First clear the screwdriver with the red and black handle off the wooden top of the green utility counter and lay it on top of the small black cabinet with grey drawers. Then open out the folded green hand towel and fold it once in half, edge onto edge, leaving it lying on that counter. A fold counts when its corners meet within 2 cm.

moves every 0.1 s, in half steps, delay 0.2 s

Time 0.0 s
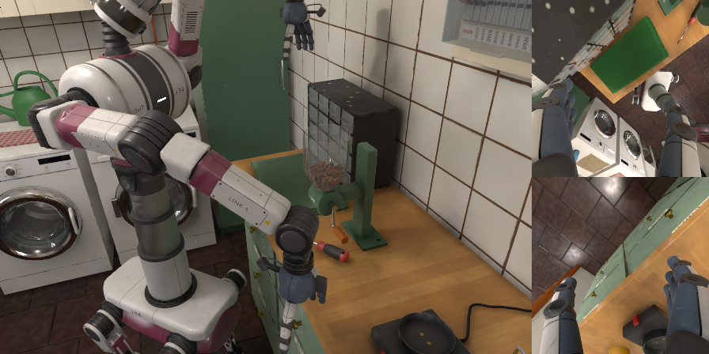C530 R506671397500600500548500588126t500425645i523574647m500574647r477574647e440577422 L520571582500600500452500412126t500576645i523426647m500426647r477426647e450506544

hold
L500502500
L496514500502504505500
L489532499504512515500e514504504
L483552499508518526500e523504508
L474570499511526534500e532508508
L464584501513536543500e540510509
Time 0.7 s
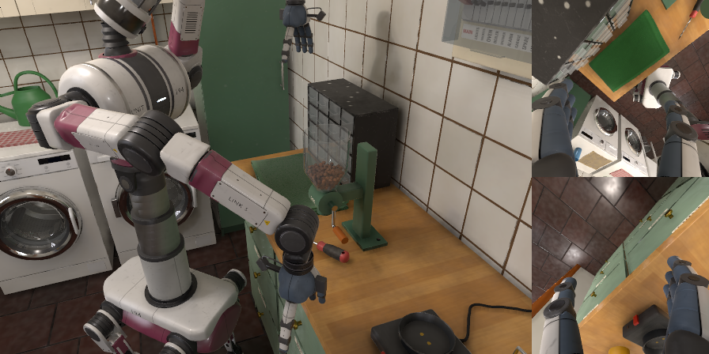C530 R506671397500600500548500588126t500425645i523574647m500574647r477574647e440577422 L518575582493600502447498415126t500576645i523426647m500426647r477426647e453507545

L455592502512546550500e547516513
L450596504512556556500e552518515
L445596505512566560500e558524518
L445592505508574563500e562526519
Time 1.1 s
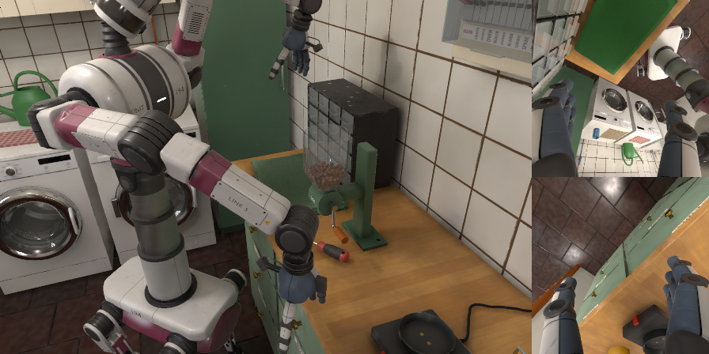C530 R506671397500600500548500588126t500425645i523574647m500574647r477574647e440577422 L509593583464592518428485432126t500576645i523426647m500426647r477426647e463510547

L450588504503582565500e565532521
L460584501497590565500e566536524
L471582496491596564500e563540526
L482582485483600561500e562542528
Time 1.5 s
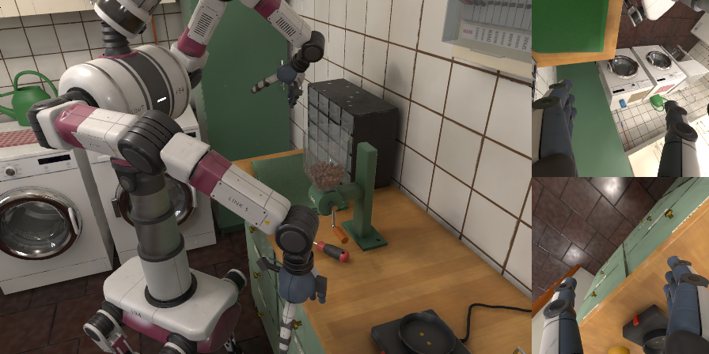C530 R506671397500600500548500588126t500425645i523574647m500574647r477574647e440577422 L498612585445568549417449477126t500576645i523426647m500426647r477426647e476516551

L493584468477602555500e558544531
L501584450469602549500e553544533
L505580432462600544500e549544533
L507576413458598538500e545542536
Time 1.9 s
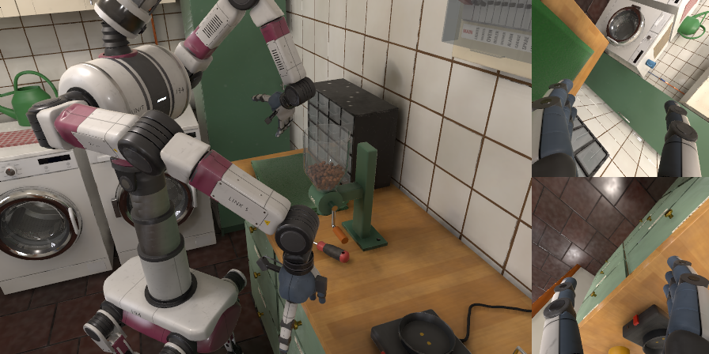C530 R506671397500600500548500588126t500425645i523574647m500574647r477574647e440577422 L495630580467556576453420538126t500576645i523426647m500426647r477426647e489526557

L505566397456592528500e541544536
L503554387455584521500e535540538
L499538383453576516500e530536536
L495524386456568510500e526532534
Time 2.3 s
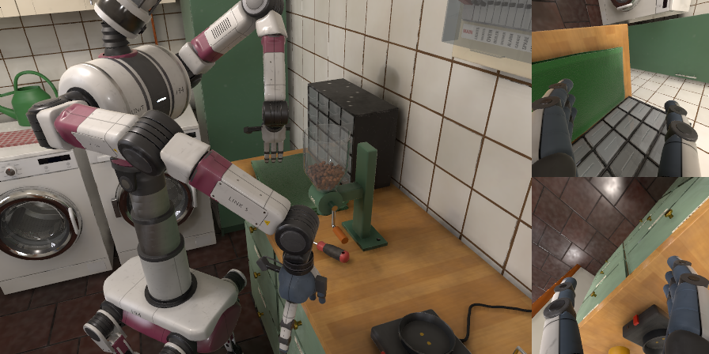C530 R506671397500600500548500588126t500425645i523574647m500574647r477574647e440577422 L497645561503573568514432572126t500576645i523426647m500426647r477426647e498536564

L494510392458558505500e521530532
L493500404463548503500e517526530
L493492420470538499500e513520526
L495490438475528497500e509516519
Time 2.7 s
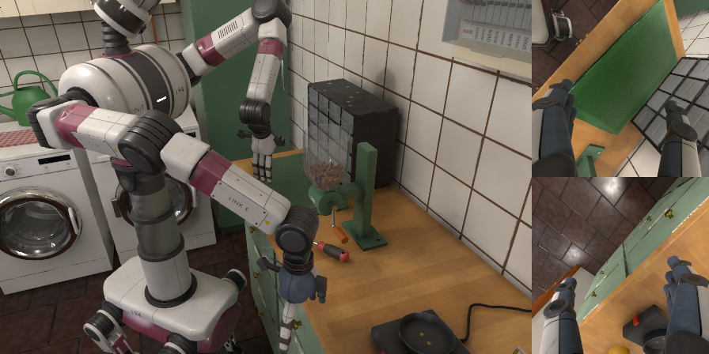C530 R506671397500600500548500588126t500425645i523574647m500574647r477574647e440577422 L496650537522591536554458573126t500576645i523426647m500426647r477426647e503542570

L496492461483518499500e507510514
L500494480492510498500e503504508
L501498494
hold
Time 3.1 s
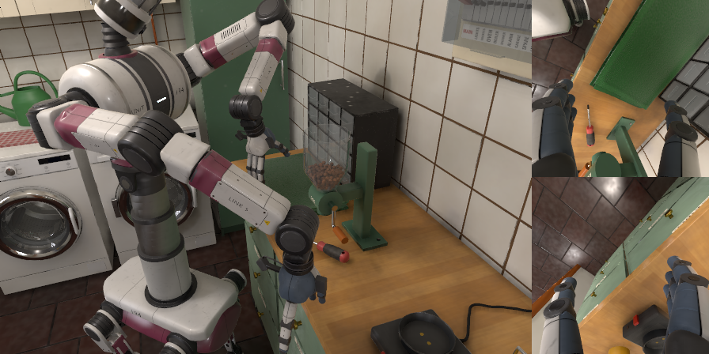C530 R506671397500600500548500588126t500425645i523574647m500574647r477574647e440577422 L495648525528594517567468567126t500576645i523426647m500426647r477426647e504544572

hold
hold
L505516485t500493500i500507500m500507500r500507500
L511534467t500488500i500512500m500512500r500512500
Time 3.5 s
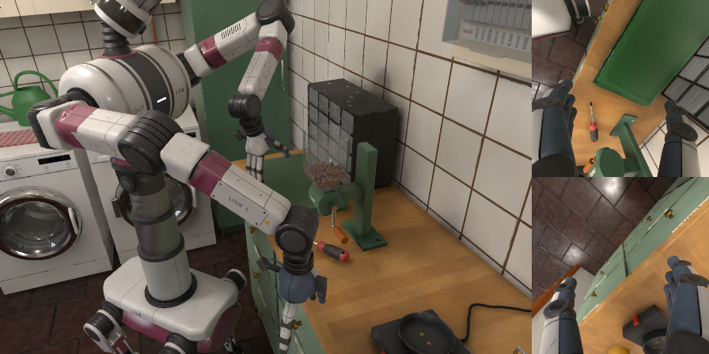C530 R506671397500600500548500588126t500425645i523574647m500574647r477574647e440577422 L495648524528594517567468567126t500576645i523426647m500426647r477426647e504544572

L516552450t500488500i500512500m500512500r500512500
L520564437t500491500i500511500m500511500r500511500e511552432
L521572430t500493500i500511500m500511500r500511500e509566427
L520574428499500502500t500494500i500511500m500511500r500511500
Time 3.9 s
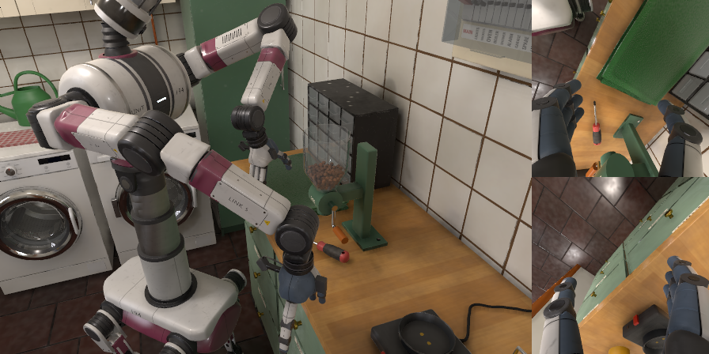C530 R506671397500600500548500588126t500425645i523574647m500574647r477574647e440577422 L498658515528594517567468567106t500563645i523440647m500440647r477440647e506552561

L520572428499502502500t500494500i500511500m500511500r500511500
L519566434500502500500t500493500i500511500m500511500r500511500
L515552448t500492499i500511500m500511500r500511500
L512536464t500491499i500511500m500511500r500511500e495540472
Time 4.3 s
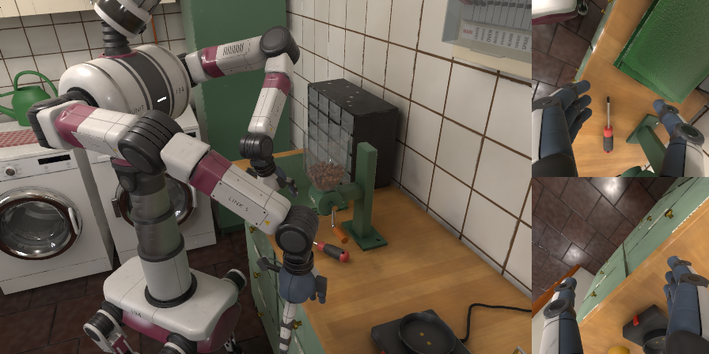C530 R506671397500600500548500588126t500425645i523574647m500574647r477574647e440577422 L502671502527595518567468567089t500558646i523451647m500451647r477451647e506562549

L506518483t500490500i500512500m500512500r500512500
L502506495t500490500i500512500m500512500r500512500
Lt500490500i500512500m500512500r500512500
L500500500500500500500t500490500i500513500m500513500r500513500
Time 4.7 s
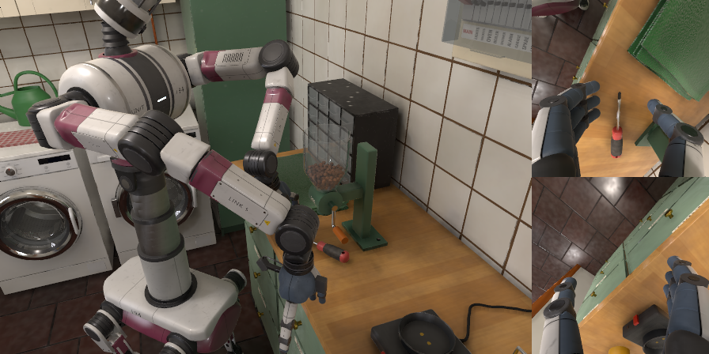C530 R506671397500600500548500588126t500425645i523574647m500574647r477574647e440577422 L504678495528594518567468567063t500547645i523466647m500466647r477466647e504570542

Lt500489500i500507500m500507500r500507500
Lt500488500i500506500m500506500r500506500
Lt500488500i500504500m500504500r500504500
Lt500487500
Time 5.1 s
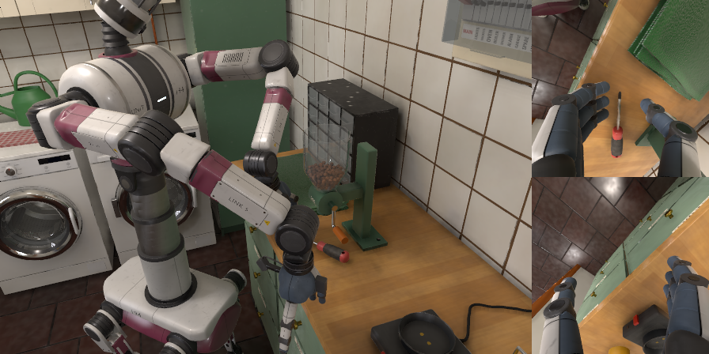C530 R506671397500600500548500588126t500425645i523574647m500574647r477574647e440577422 L504678495528594518567468566041t500536645i523477647m500477647r477477647e504570542

Lt500496499i500503499m500503499r500503499
Lt500487496i500507498m500507498r500507498
Lt500494500i500501500m500501500r500501500
L503502497t500495499i500502500m500502500r500502500
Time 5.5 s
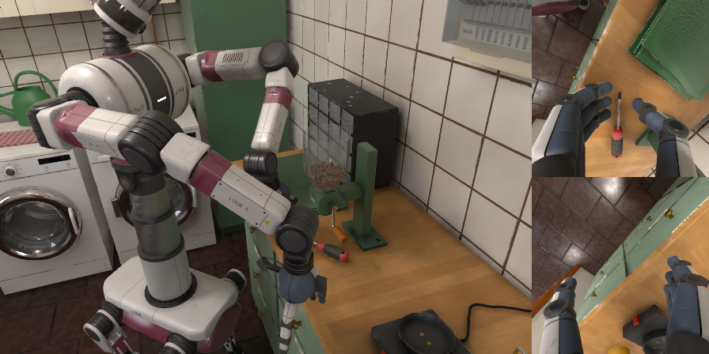C530 R506671397500600500548500588126t500425645i523574647m500574647r477574647e440577422 L504678495528594518567468567026t500525645i523481646m500481646r477481646e504570542

L506506496t500502501i500498501m500498501r500498501
L508508497t500500501
L509506495
L509506495
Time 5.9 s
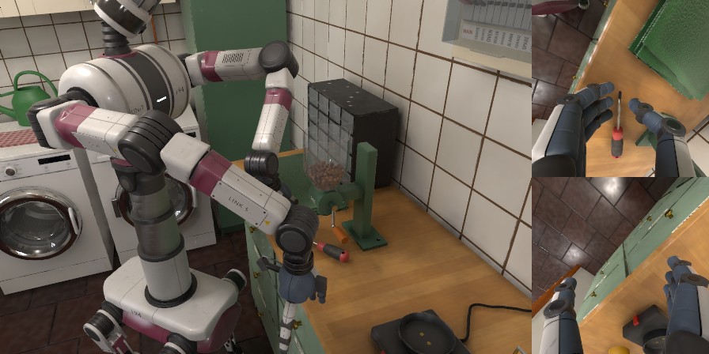C530 R506671397500600500548500588126t500425645i523574647m500574647r477574647e440577422 L505679494528594518567468567022t500522644i523482647m500482647r477482647e504571542

L508506497
L508506497
L509508495
L507508494
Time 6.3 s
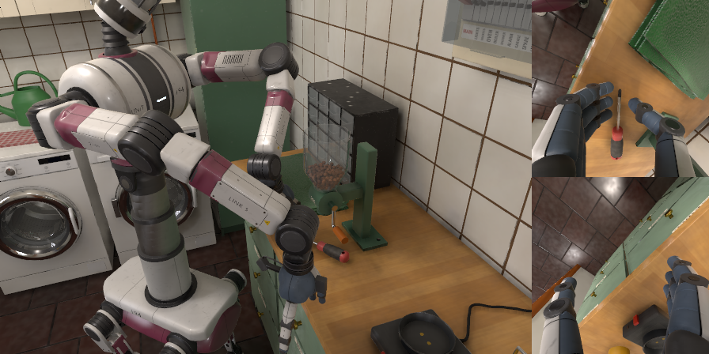C530 R506671397500600500548500588126t500425645i523574647m500574647r477574647e440577422 L507680494528594518567468566022t500521645i523482647m500482647r477482647e504572541

L506506496
L508506497
L508506497
L509506495
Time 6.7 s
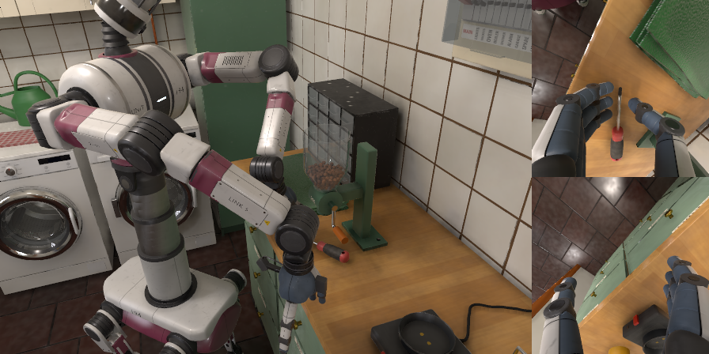C530 R506671397500600500548500588126t500425645i523574647m500574647r477574647e440577422 L508681493528594518567468567022t500521645i523482647m500482647r477482647e504574541

L509506495
L509508495
L508508497
L506508496
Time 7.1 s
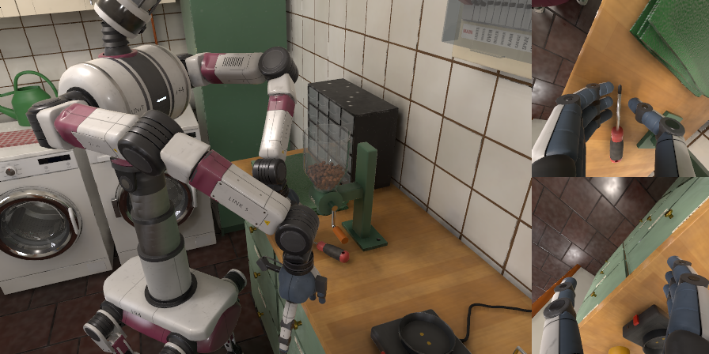C530 R506671397500600500548500588126t500425645i523574647m500574647r477574647e440577422 L510683492528594518567468567022t500521645i523482647m500482647r477482647e504575540

L506508496
L506508496
L505508498
L505508498
